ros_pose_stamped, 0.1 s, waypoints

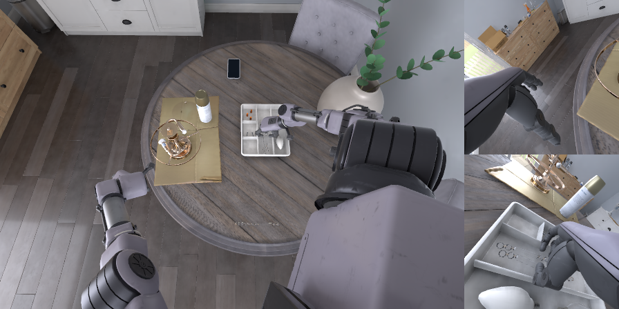R 227 -566 29, 0 -1 -100, 98 21 0, 13, tips 16 27 108, 23 66 109, 5 43 74, -11 40 66, -27 38 59. L 618 -83 171, 0 0 -100, -100 0 0, 96, tips 15 12 123, 26 -105 124, 5 -106 125, -16 -106 122, -40 -102 103. Base. Camera 183 -52 983, 15 -34 -93, -91 -41 0
right_pose: {position: {x: 0.2267, y: -0.5658, z: 0.0293}, orientation: {x: 0.629, y: 0.777, z: -0.003, w: 0.001}}
right_gripper: {position: 0.0128}
right_thumb: {thumb_x: 0.0156, thumb_y: 0.0267, thumb_z: 0.1083}
right_index: {index_x: 0.0226, index_y: 0.0657, index_z: 0.1093}
right_middle: {middle_x: 0.0050, middle_y: 0.0433, middle_z: 0.0738}
right_ring: {ring_x: -0.0113, ring_y: 0.0400, ring_z: 0.0656}
right_little: {little_x: -0.0271, little_y: 0.0380, little_z: 0.0589}
left_pose: {position: {x: 0.6177, y: -0.0833, z: 0.1706}, orientation: {x: -0.707, y: 0.707, z: 0.000, w: 0.000}}
left_gripper: {position: 0.0960}
left_thumb: {thumb_x: 0.0150, thumb_y: 0.0120, thumb_z: 0.1231}
left_index: {index_x: 0.0259, index_y: -0.1054, index_z: 0.1244}
left_middle: {middle_x: 0.0050, middle_y: -0.1062, middle_z: 0.1253}
left_ring: {ring_x: -0.0161, ring_y: -0.1063, ring_z: 0.1217}
left_little: {little_x: -0.0397, little_y: -0.1020, little_z: 0.1032}
base: {forward: 0.0000, left: 0.0000, turn_left: 0.000}

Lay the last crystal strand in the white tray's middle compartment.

right_pose: {position: {x: 0.2263, y: -0.5669, z: 0.0368}, orientation: {x: 0.629, y: 0.777, z: -0.003, w: 0.001}}
right_gripper: {position: 0.0135}
right_thumb: {thumb_x: 0.0156, thumb_y: 0.0265, thumb_z: 0.1084}
right_index: {index_x: 0.0227, index_y: 0.0658, index_z: 0.1093}
right_middle: {middle_x: 0.0050, middle_y: 0.0433, middle_z: 0.0740}
right_ring: {ring_x: -0.0115, ring_y: 0.0400, ring_z: 0.0658}
right_little: {little_x: -0.0274, little_y: 0.0379, little_z: 0.0593}
left_pose: {position: {x: 0.6177, y: -0.0836, z: 0.1707}, orientation: {x: -0.707, y: 0.707, z: 0.001, w: 0.000}}
base: {forward: 0.0001, left: 0.0001, turn_left: 0.000}
